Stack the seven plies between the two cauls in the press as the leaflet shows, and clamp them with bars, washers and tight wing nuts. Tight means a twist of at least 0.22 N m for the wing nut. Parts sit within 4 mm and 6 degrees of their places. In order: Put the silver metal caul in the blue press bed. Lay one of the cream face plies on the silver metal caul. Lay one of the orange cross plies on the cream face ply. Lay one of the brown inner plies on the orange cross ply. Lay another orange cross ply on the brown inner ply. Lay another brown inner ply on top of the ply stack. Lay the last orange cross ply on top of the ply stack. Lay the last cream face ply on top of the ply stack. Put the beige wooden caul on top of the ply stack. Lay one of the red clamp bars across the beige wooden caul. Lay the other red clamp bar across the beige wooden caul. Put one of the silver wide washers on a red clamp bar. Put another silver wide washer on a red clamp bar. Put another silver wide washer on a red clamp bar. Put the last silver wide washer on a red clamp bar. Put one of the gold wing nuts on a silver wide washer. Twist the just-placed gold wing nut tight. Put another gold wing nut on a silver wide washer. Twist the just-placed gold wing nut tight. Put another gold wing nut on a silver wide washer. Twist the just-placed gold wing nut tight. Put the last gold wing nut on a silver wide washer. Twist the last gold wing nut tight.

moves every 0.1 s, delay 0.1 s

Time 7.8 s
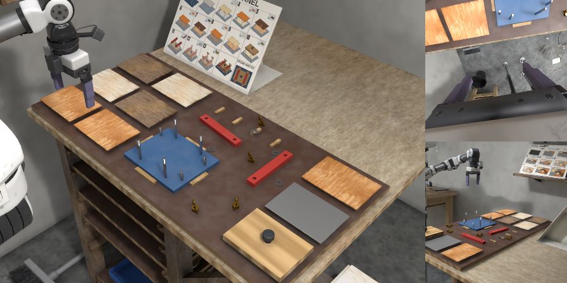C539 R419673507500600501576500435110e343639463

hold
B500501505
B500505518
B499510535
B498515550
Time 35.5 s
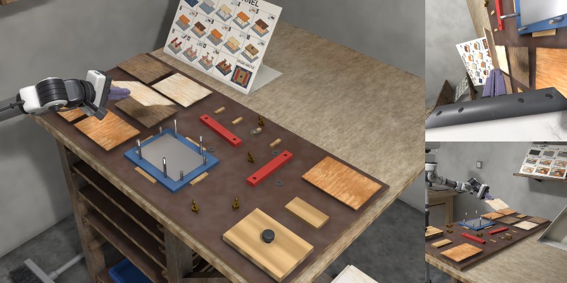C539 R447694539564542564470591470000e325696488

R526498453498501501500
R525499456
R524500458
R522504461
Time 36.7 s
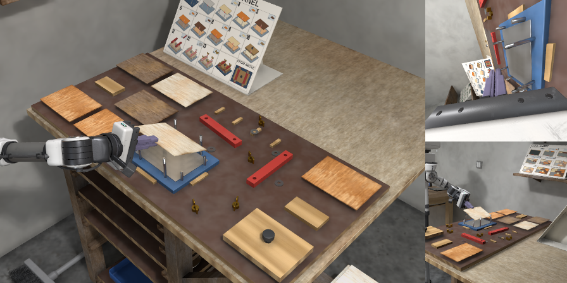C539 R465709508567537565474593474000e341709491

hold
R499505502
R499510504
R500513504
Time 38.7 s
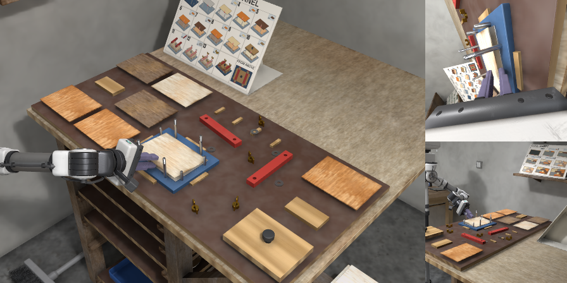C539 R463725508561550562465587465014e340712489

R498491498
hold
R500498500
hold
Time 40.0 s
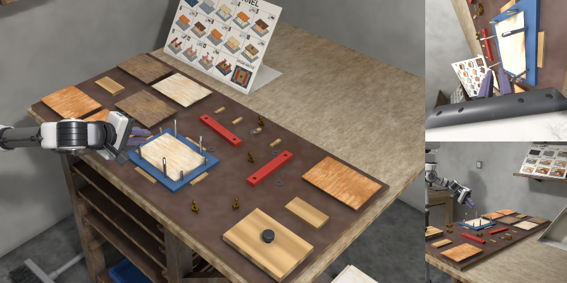C539 R456703511560551561464586464014e334700492

R450500530497500503500
R449501529496500503500
R449501529496500503500
R449502529497500503500e461478465
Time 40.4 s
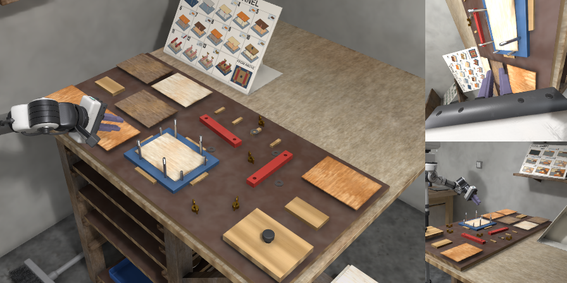C539 R435703523558557558460582459014e313695477

R451506529497500504500e466482467
R454511526497500503500e475489469
R466521519498500502500e483500474
R479529512
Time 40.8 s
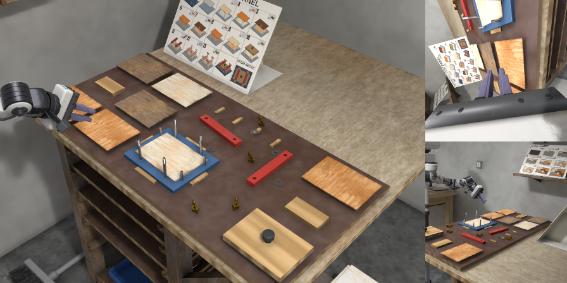C539 R415707535555562556457579456014e302690464

R491529506499500501500
R497523502
R500513499
hold
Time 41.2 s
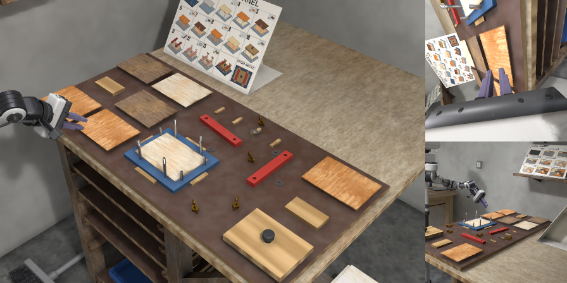C539 R411718537555563555456578455014e301694461

hold
hold
R501507501
R501514502
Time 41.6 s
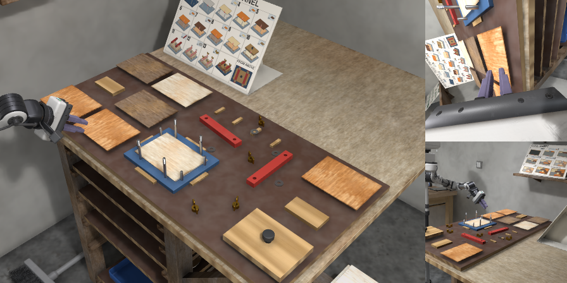C539 R411719537554563555456578455014e301695461

R502519502
R502521503
R503518503
R504514504
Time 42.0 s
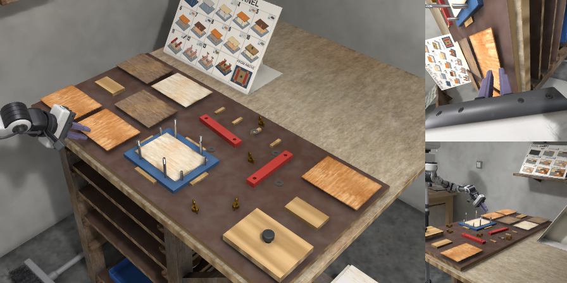C539 R412727538554563555456578455014e303699460

R505509505
R506507505
R505504505
R505502506
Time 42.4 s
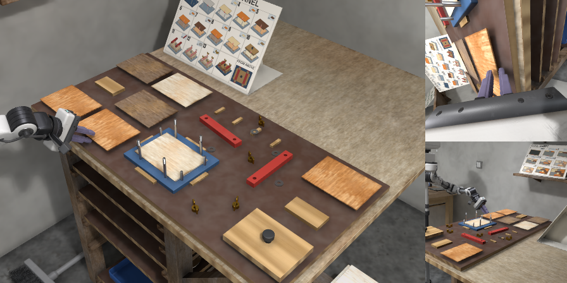C539 R414730540555563555456578455014e305701462

R505499506502500498500
R505496505505500495500
R503492504507500493500
R503489503509500491500
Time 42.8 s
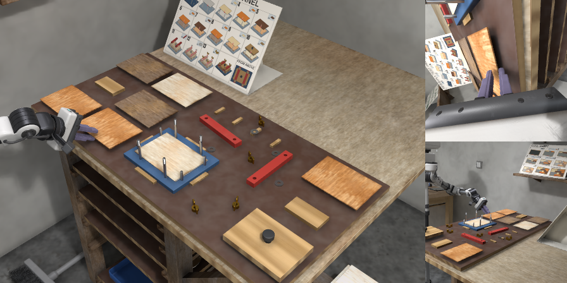C539 R416728542558557559460582460014e306705460

R503489503510500490500
R504490502510500490500
R503491502509500491500
R502492502508500492500
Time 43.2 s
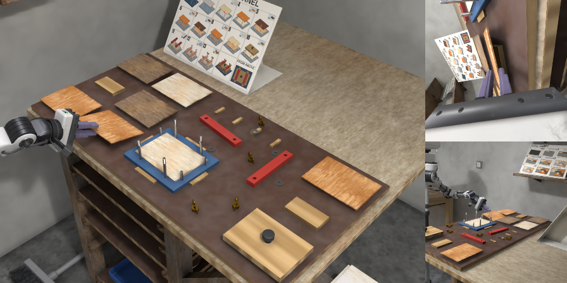C539 R417724543565539565472592472014e307714452

hold
hold
R500499500
R500499500500500500487
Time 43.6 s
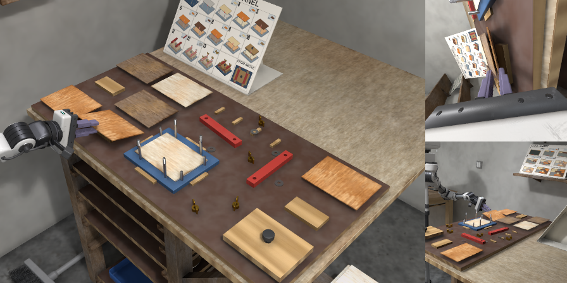C539 R418723544566534567476594476014e308716450

hold
hold
hold
hold
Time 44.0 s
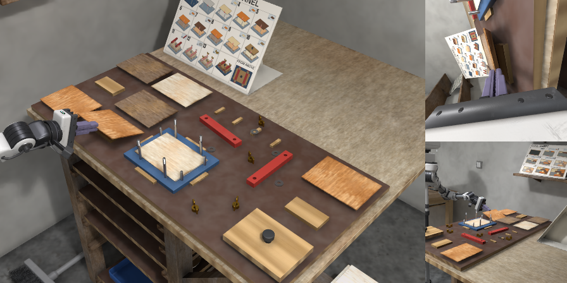C539 R418723544566534567476594476002e308716450

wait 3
R502493499
R504484497
R508471494
R512461491
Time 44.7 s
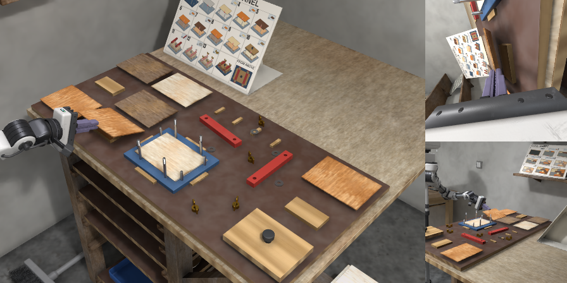C539 R419719543566535567476594476002e308714453

R519459485499500501500
R525463480498500502500
R533470474497500502500
R538476470497501503500
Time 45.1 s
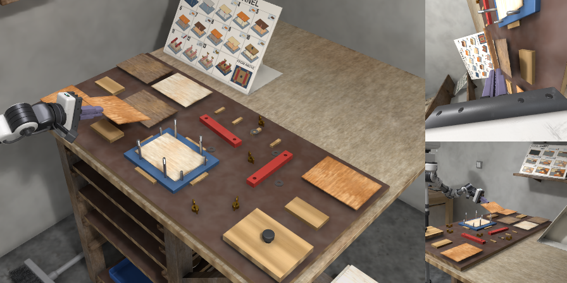C539 R428702536565537566474593474002e313711465

R541482468497501503500
R542486468497501503500
R541490468497501502500
R538494470498500502500
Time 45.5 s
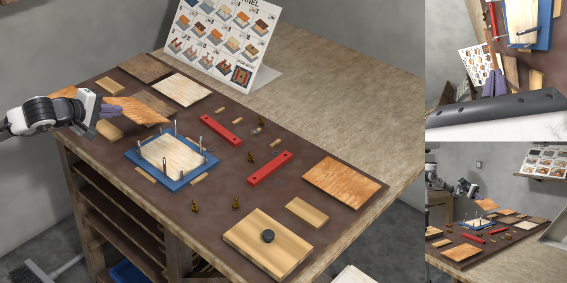C539 R445695523565543563470590470002e328709483

R536498472
R534502473
R528508478501500499500
R521515485502500498500
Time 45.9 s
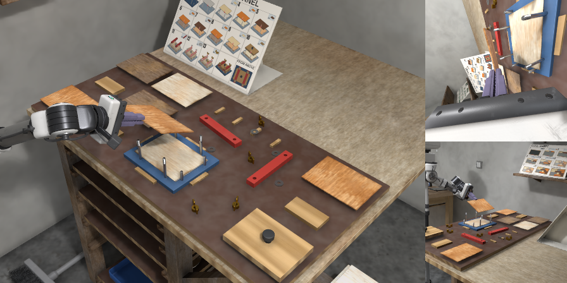C539 R460695511564544563469590468002e345709493

R512525494503501497500
R505530499503501496500
R501527501503500497500
R501520500503500497500
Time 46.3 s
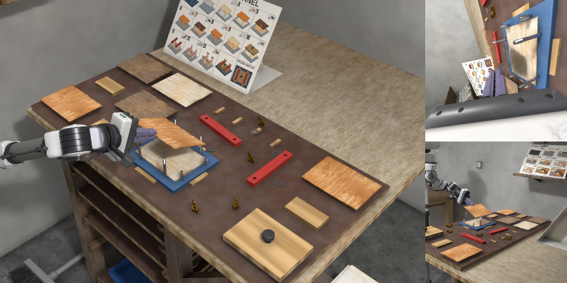C539 R464704509566540564472592472002e344716488

R501511500
hold
hold
hold
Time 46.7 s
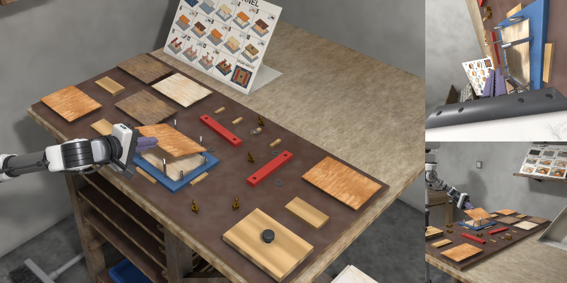C539 R465709509567536565474593474002e342719484

R500505501
R501510502
R501513502
R500513501
R500513501
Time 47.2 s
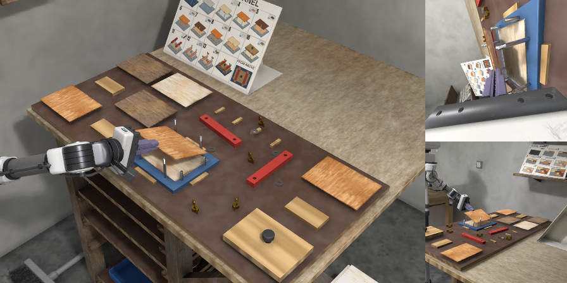C539 R465712509567536565474593474002e341720483

R501511501500500501512
R501507500
R500502500500500500500
hold
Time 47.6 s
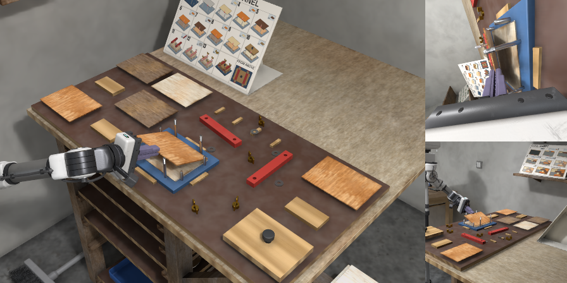C539 R465717510566537565474593474002e341722481

hold
hold
R500501500
R500505500498499502500
R499510499496499505500
